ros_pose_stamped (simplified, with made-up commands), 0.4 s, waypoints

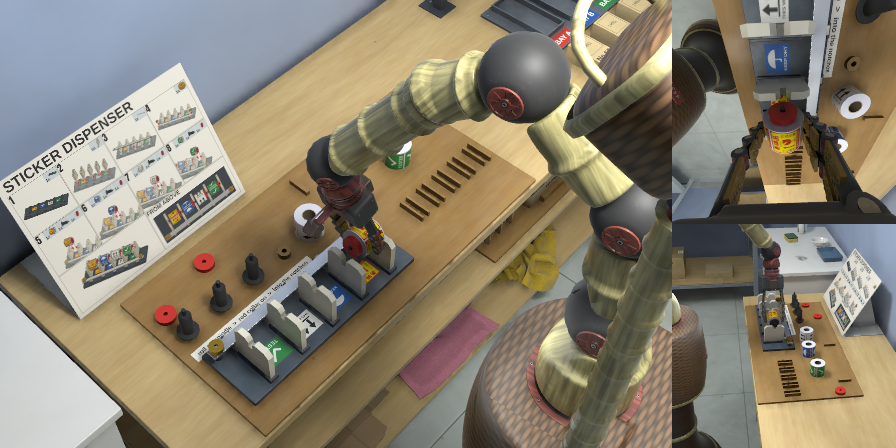R 495 -34 127, -3 -28 -96, 99 -10 0, 56. Base. Camera -102 821 1492, 38 -49 -79, -80 -60 -1
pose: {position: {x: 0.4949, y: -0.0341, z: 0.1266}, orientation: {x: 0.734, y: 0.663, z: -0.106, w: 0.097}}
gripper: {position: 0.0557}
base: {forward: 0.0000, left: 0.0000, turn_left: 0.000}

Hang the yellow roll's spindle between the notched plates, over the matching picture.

pose: {position: {x: 0.4952, y: -0.0298, z: 0.1167}, orientation: {x: 0.730, y: 0.659, z: -0.132, w: 0.121}}
gripper: {position: 0.0469}
